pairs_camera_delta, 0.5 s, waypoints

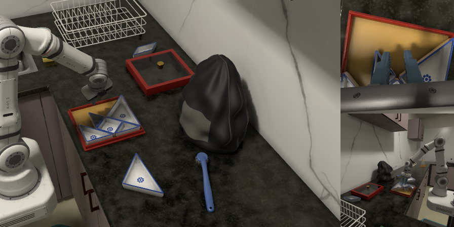R -290 -54 1674, -17 41 90, 76 -53 38, 20. Base. Camera 1166, 3 -75 -66

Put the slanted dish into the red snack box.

position x=+38 y=-90 z=+99 rotation rx=+7.8 ry=-8.6 rz=-32.9 | base forward=+0 left=+0 turn_left=+0.0
